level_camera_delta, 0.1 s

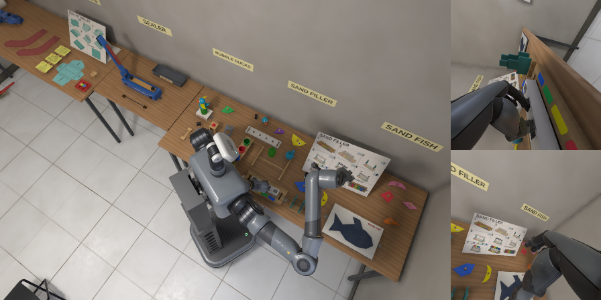R 438 1278 492, 0 100 0, 86 0 51, 96, tips 17 -13 122, 29 106 123, 6 107 125, -18 107 121. L 164 1740 652, 34 75 57, -92 13 37, 7, tips 17 -30 123, 25 -63 124, 6 -45 63, -14 -43 57. Base. Camera 1798, -4 89 46, 100 5 0

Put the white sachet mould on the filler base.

R500500500t500500500 L500505500500500500493t506473490i498526488m500500500r500500500 B500500500
